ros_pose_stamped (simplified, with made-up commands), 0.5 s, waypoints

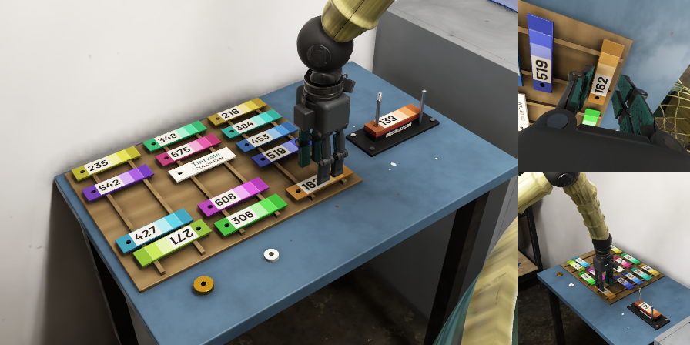R 641 -457 845, -1 0 -100, -98 21 1, 43. Base. Camera 133 187 1500, 55 -53 -64, -71 -70 -3
pose: {position: {x: 0.6410, y: -0.4565, z: 0.8449}, orientation: {x: 0.627, y: -0.779, z: -0.003, w: 0.002}}
gripper: {position: 0.0434}
base: {forward: 0.0000, left: 0.0000, turn_left: 0.000}

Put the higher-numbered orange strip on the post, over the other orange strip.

pose: {position: {x: 0.6410, y: -0.4583, z: 0.8141}, orientation: {x: 0.627, y: -0.779, z: -0.004, w: 0.002}}
base: {forward: 0.0001, left: 0.0000, turn_left: 0.000}
